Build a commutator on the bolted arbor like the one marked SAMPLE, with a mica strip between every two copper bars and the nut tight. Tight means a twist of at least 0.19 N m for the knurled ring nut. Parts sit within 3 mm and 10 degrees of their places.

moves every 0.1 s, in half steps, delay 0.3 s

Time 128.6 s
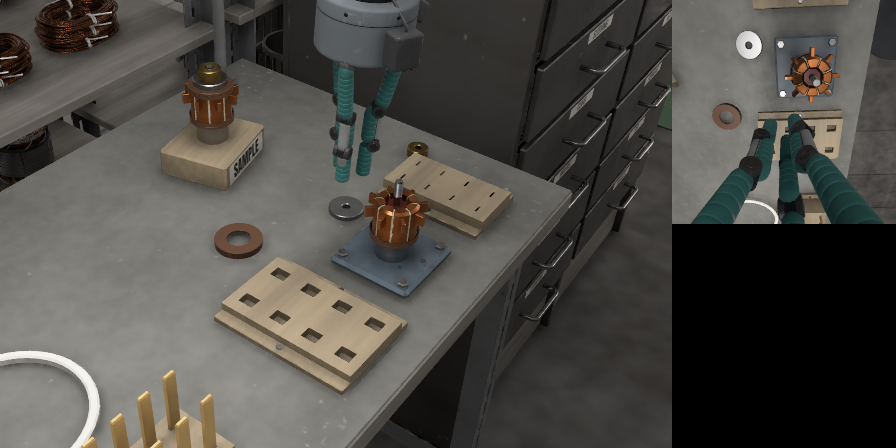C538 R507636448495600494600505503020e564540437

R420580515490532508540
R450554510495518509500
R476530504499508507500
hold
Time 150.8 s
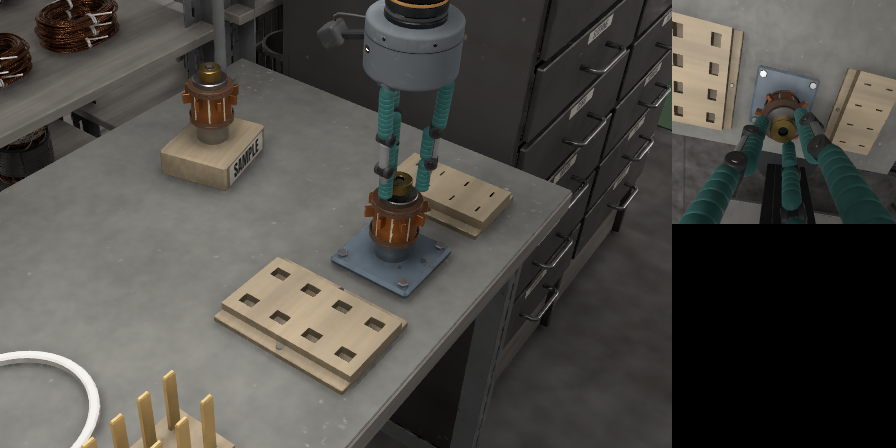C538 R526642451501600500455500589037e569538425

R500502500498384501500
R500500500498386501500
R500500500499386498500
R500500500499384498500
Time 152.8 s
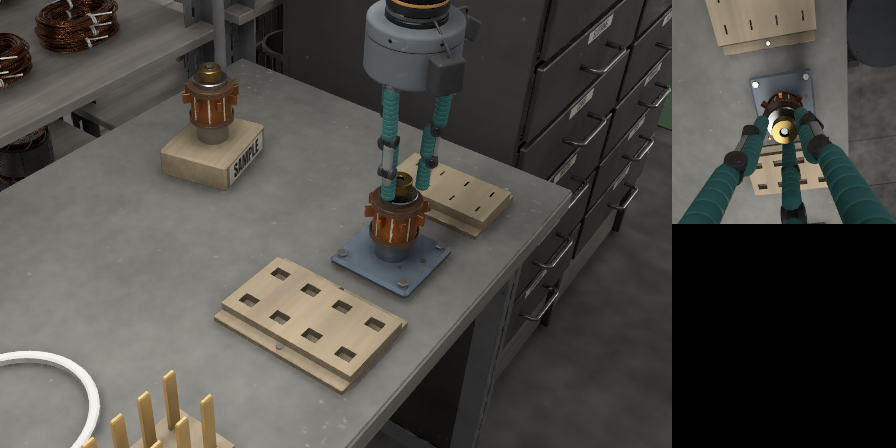C538 R525642451501600500600499508037e571534436

R498500501500538500500
R500500500500580500500
R501500502500604500500
R501500502500614500500
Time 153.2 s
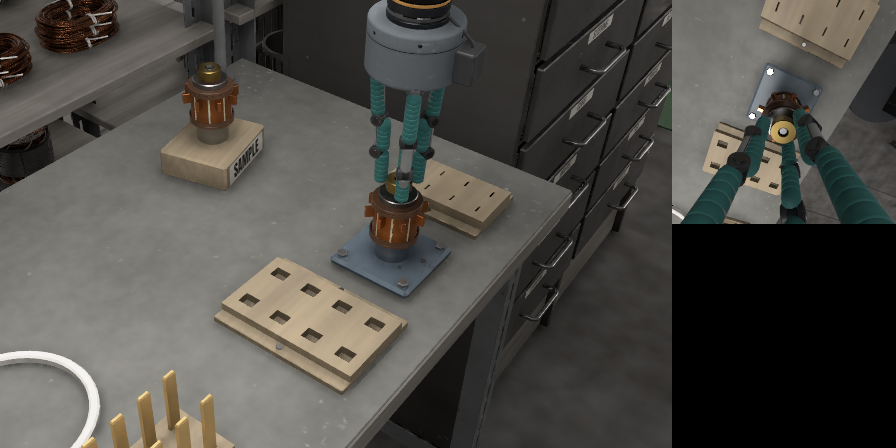C538 R526642451501600500586499552033e572534437

R500500500501616502500
R500500500501616502500
R500500500500616500500
R501500502500614500500
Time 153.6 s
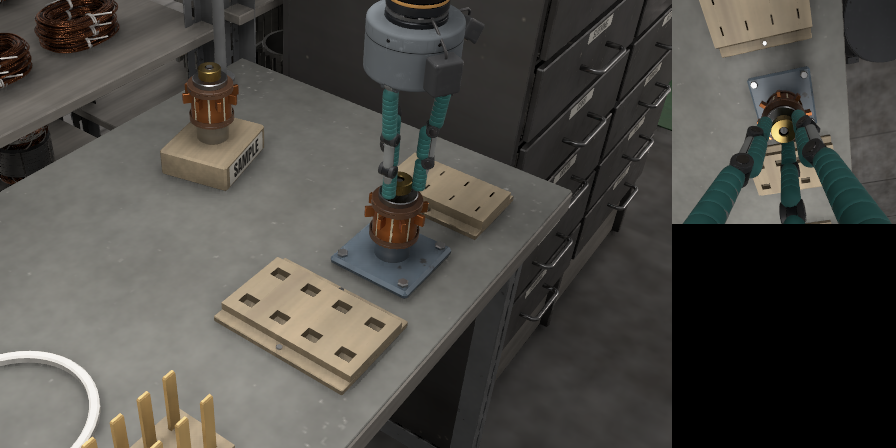C538 R525642451501600500598499482029e571534436

R501500502502614499500
R501500502502616499500e494504481
R500500500501616502500
R500500500503616501500
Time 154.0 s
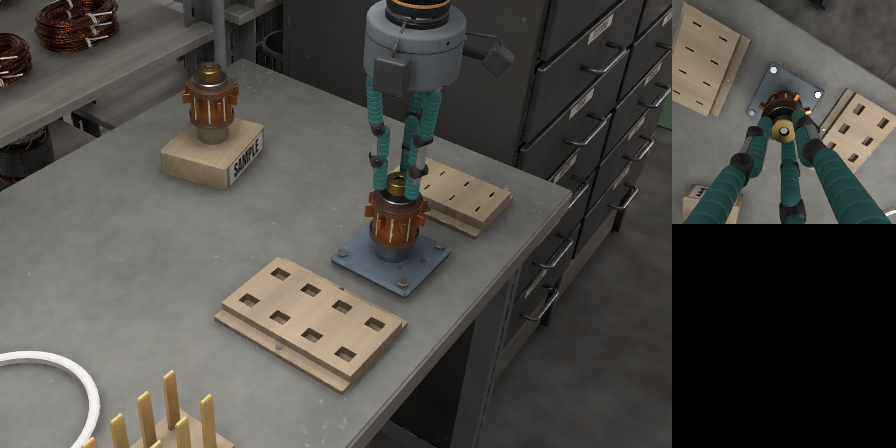C538 R525642451501600500550499413029e571534434

R501500502502614499500
R501500502503614501500
R501500502503614501500
R501500502502616499500
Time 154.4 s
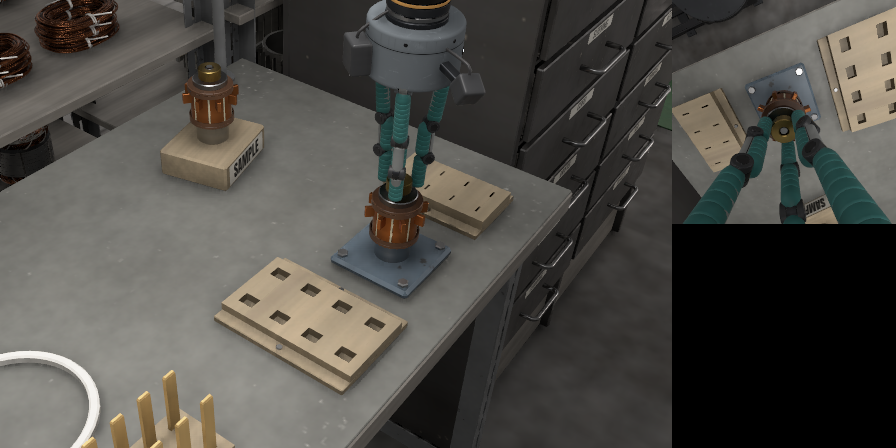C538 R525642451501600500476500403029e570535430

R501500502502614499500
R501500502503614501500
R501500502503616501500
R501500502502616499500
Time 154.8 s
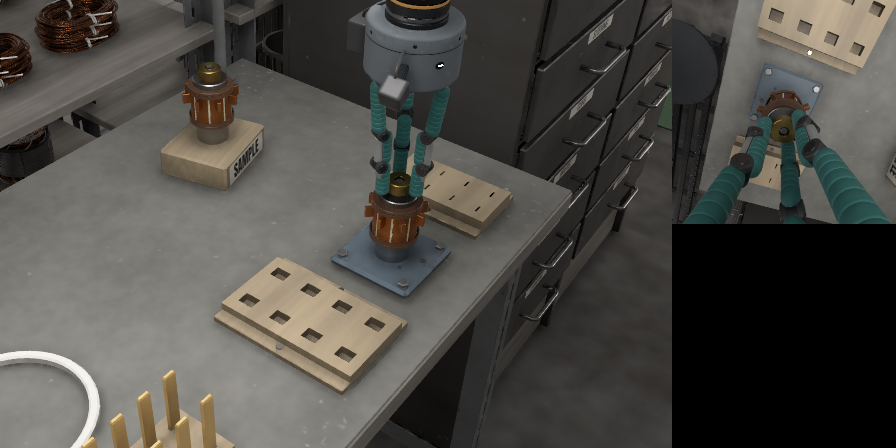C538 R525642451501600500406501465029e570536429

R501500502502614499500
R501500502503616501500
R500500500502614499500
R500500500502614499500
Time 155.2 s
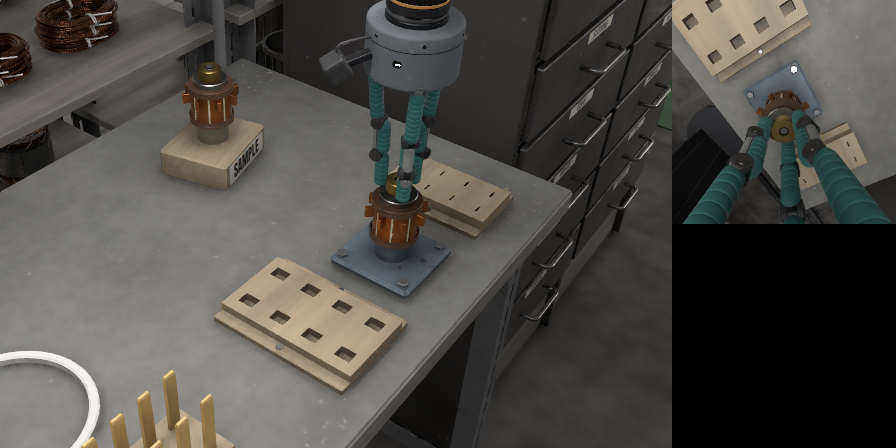C538 R525642451501600499408501539029e569537427

R501500502502612499500
R501500502502592499500
R501500502502566499500
R500498500502536499500
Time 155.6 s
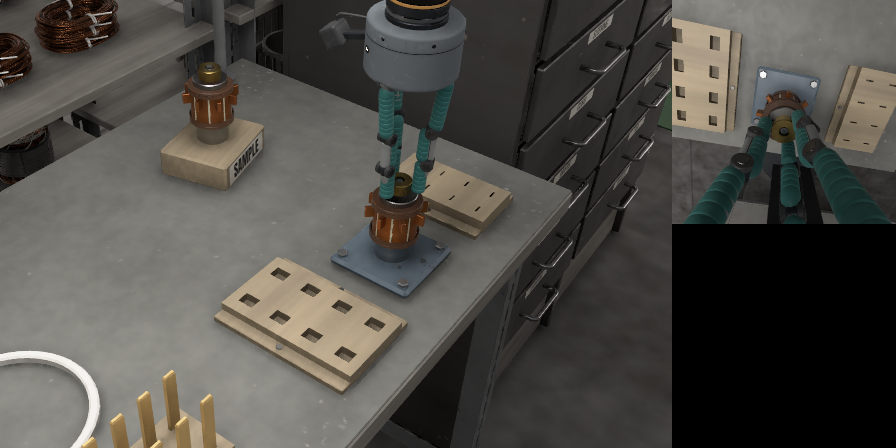C538 R526642451501600499479501598029e570539425

hold
hold
hold
hold
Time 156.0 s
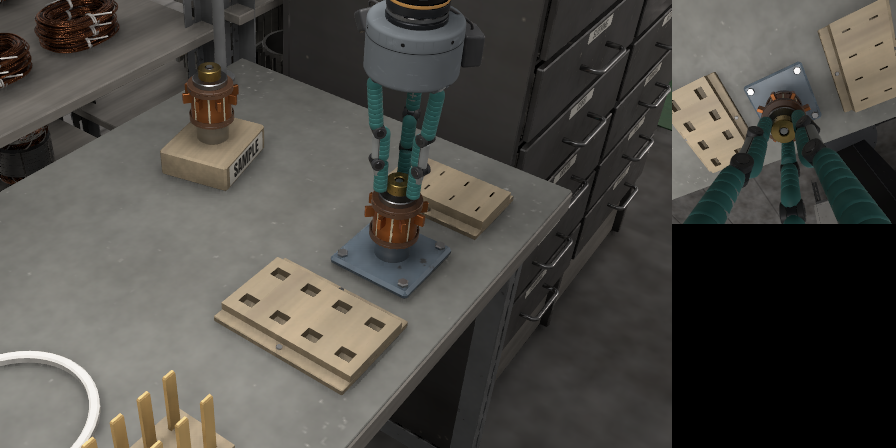C538 R526643451501600499529500596029e570540424

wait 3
R500498500500476500514
R500498500500448500508
R500498500502418499500
R500500500502396499500
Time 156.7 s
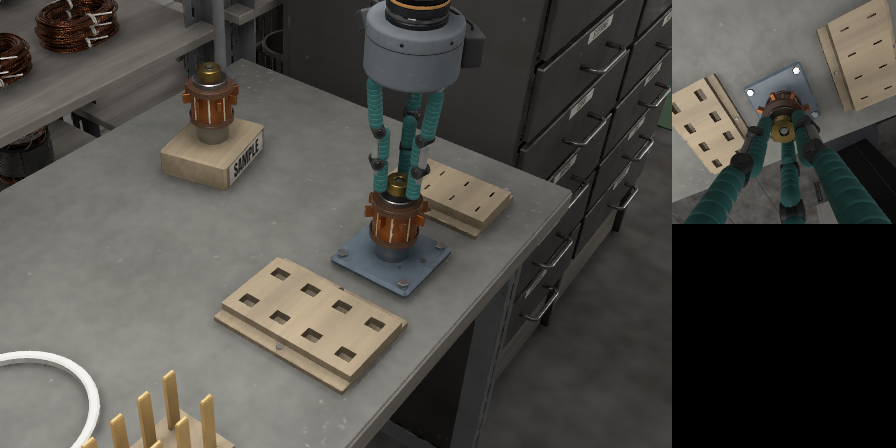C538 R526643451501600500529500596029e570540424

R500500500499386498500
R501500502499386498500
R501500502499386498500
R500500500497384499500e500498506
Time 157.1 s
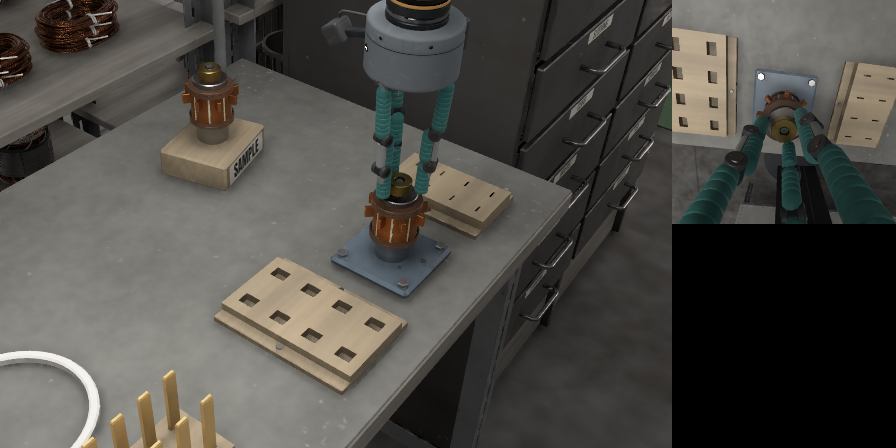C538 R525642451501600501475499597037e570538425

R499500498497384499500
R499500498498386501500
R500500500500386500500
R501500502500384500500
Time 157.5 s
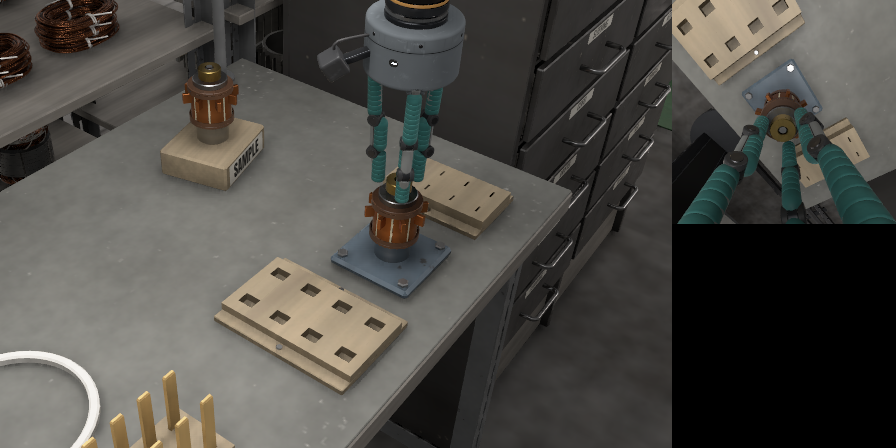C538 R525642451501600500406501534037e570537426

R500500500499384498500
R500500500497386499500
R502502499497386499500
R500500500499384498500
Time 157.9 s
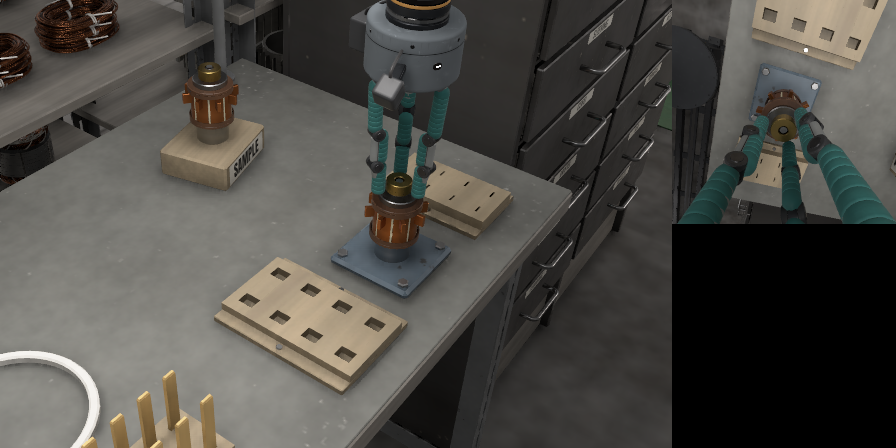C538 R525642451500600501408501460037e570536428

R500500500500384500500
R500500500498384501500
R501500502497386499500
R501500502499386498500
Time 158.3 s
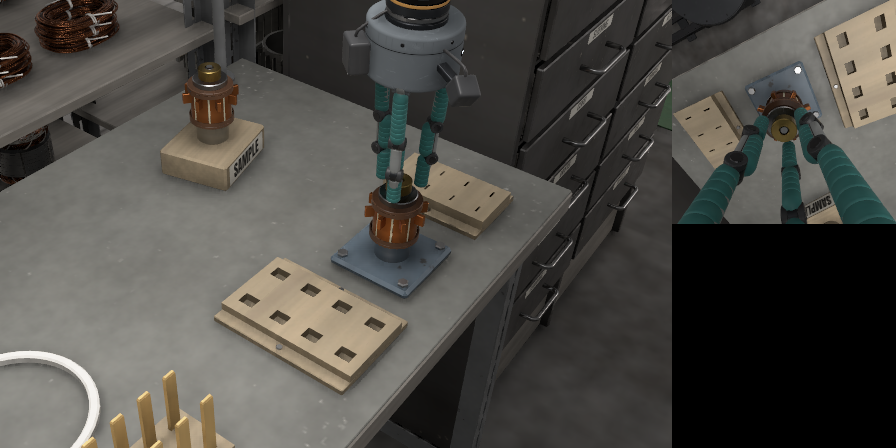C538 R525642451501600501482501402037e570535431

R500500500499386498500
R500500500500386500500
R500500500500386500500e502500506
R500500500499384498500
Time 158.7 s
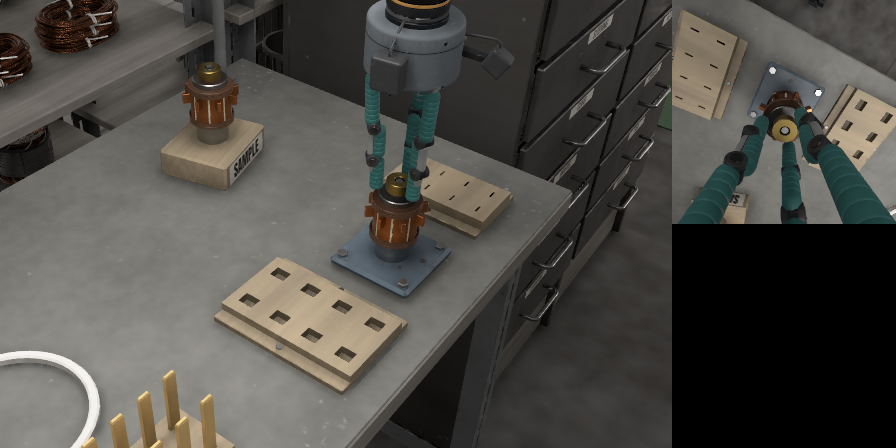C538 R525642451501600500554500416037e571534433

R499500498499386498500
R500500500497390499500
R501500502498410501500
R501500502500438500463
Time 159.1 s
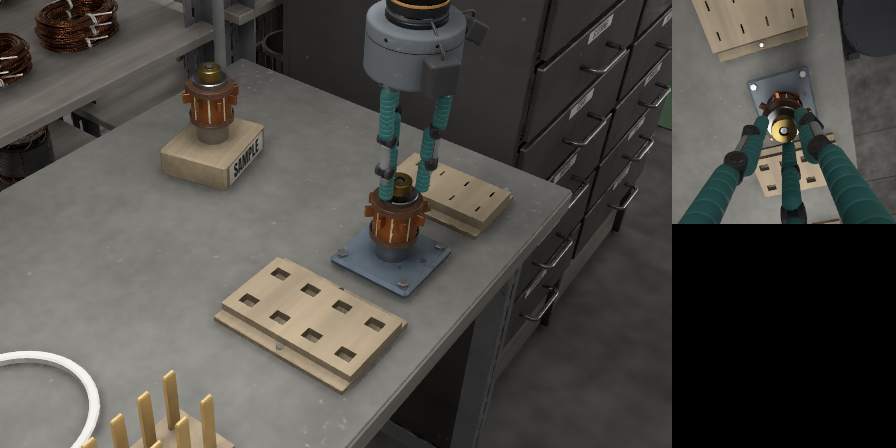C538 R525642451501600500600499497037e571534435

R502500499500488500500
R499500498500538500500
R500500500500580500500
R500500500500604500500
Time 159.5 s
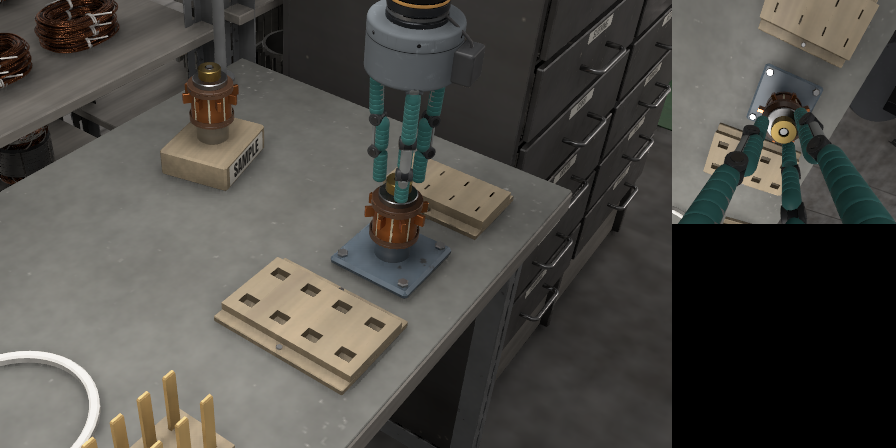C538 R526642451501600500586499551036e572534437

R500500500500614500500
R500500500501616502500
R501500502501616502500
R501500502500614500500e495502483
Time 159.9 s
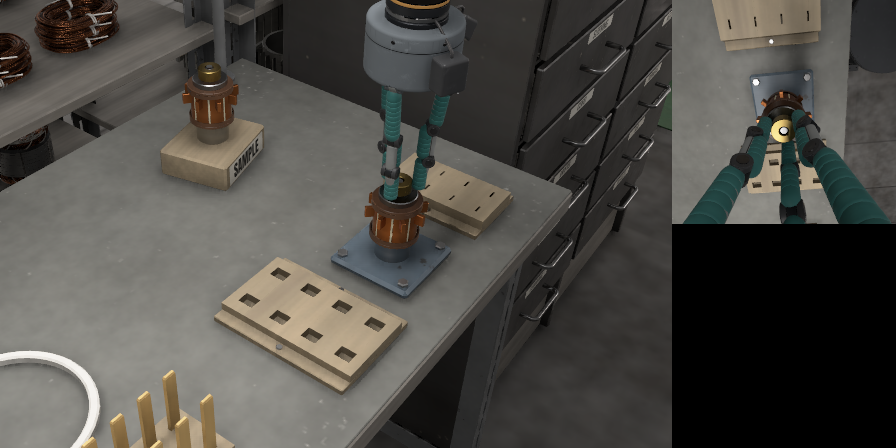C538 R525642451501600500600499492029e572534436

R500500500500614500500
R500500500502616499500
R500500500500616500500
R501500502503614501500
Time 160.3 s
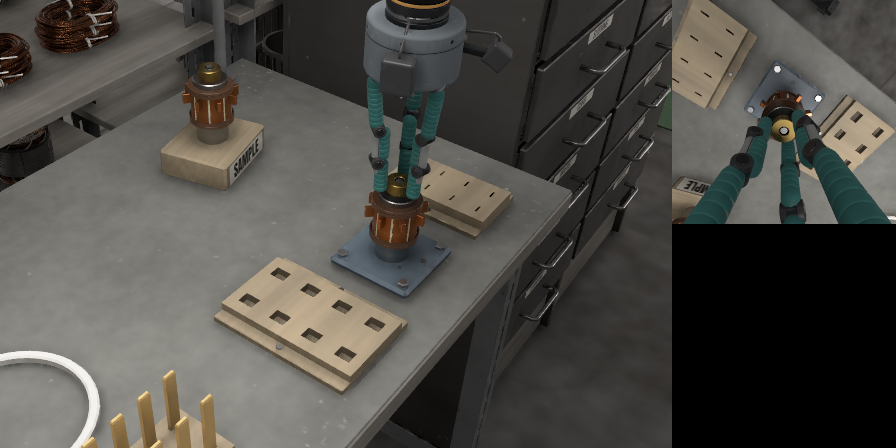C538 R525642451501600500559499419029e571534434

R501500502502614499500
R501500502500614500500
R501500502503616501500
R500500500503616501500
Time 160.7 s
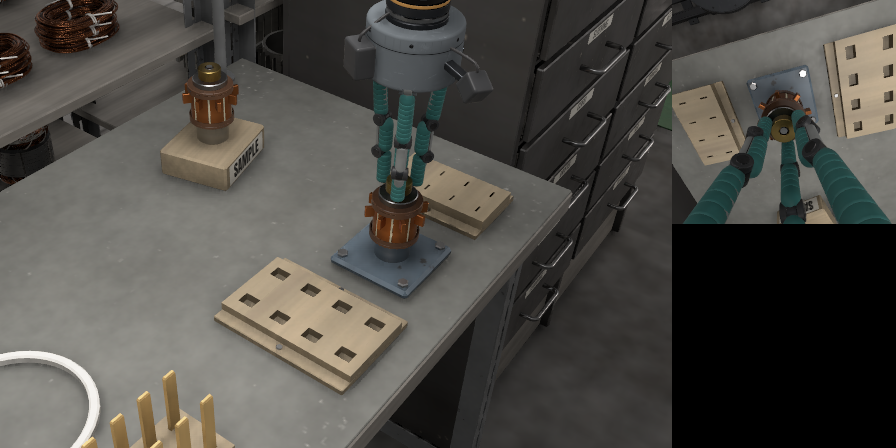C538 R525642451501600500476500403029e570535431

R500500500501614502500
R501500502503614501500
R501500502502614499500
R501500502503616501500
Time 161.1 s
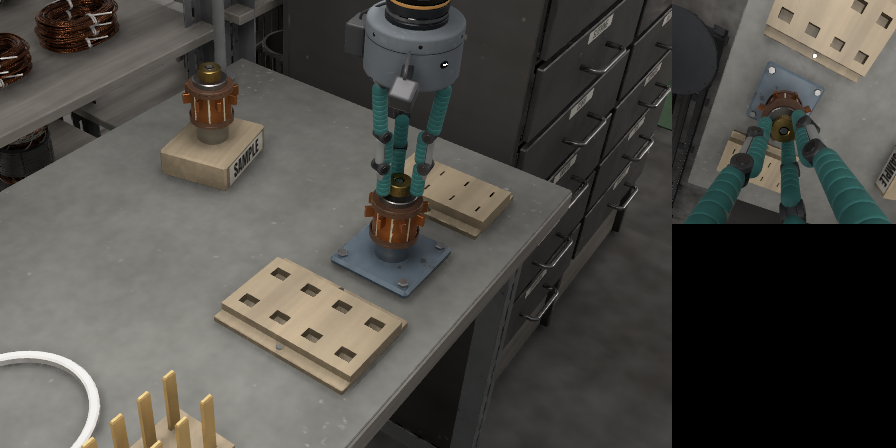C538 R525642451501600500416501446029e570536429

R500500500503616501500
R500500500502614499500
R500500500502614499500
R500500500503616501500
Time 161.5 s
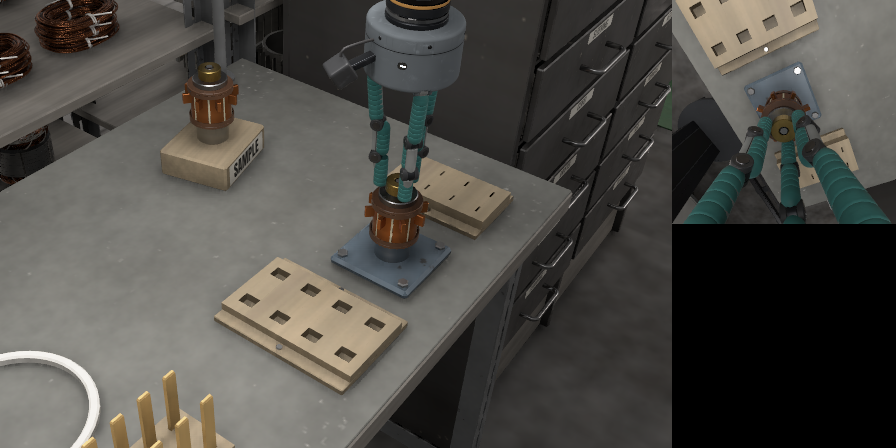C538 R525642451501600500404501529029e570537427

R500500500502616499500
R500500500502612499500
R500500500502590499500
R500500500502564499500
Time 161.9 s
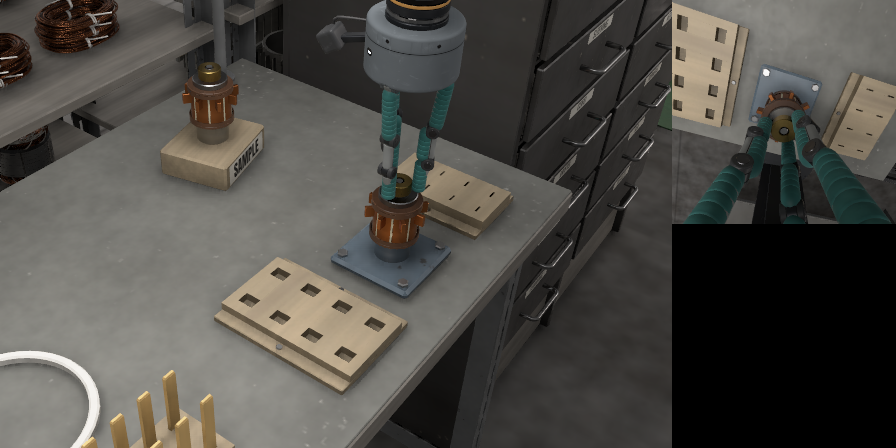C538 R526643451501600500470500595029e570538425

R500500500502536499500
hold
hold
hold
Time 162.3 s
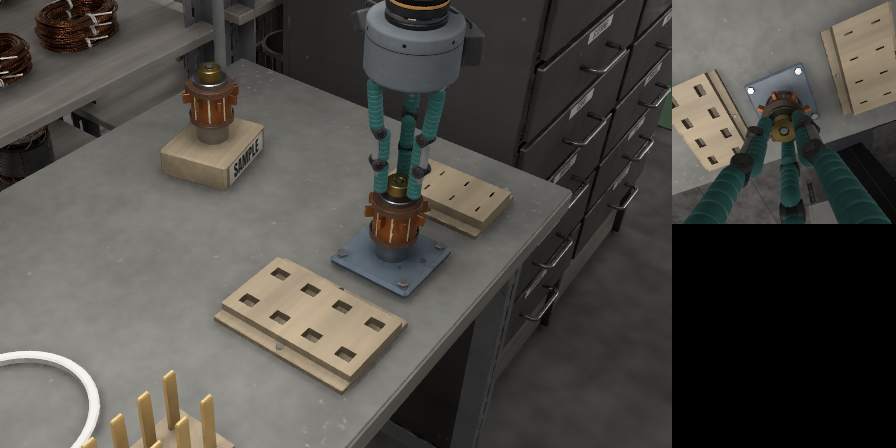C538 R526643451501600500529500596029e570540424

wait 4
R500502500500476500515
R500502500500448500508
R500502500500418500500
R498500501500396500500
